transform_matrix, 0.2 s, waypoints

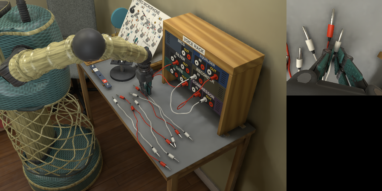R 639 6 821, 4 3 -100, 80 60 5, 13. Camera 834 -1209 1827, -13 75 -65, 99 15 -3
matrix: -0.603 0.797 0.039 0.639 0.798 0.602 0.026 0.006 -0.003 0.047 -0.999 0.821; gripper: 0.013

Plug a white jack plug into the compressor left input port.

matrix: -0.605 0.795 0.041 0.636 0.796 0.605 0.031 0.003 0.000 0.051 -0.999 0.831; gripper: 0.000
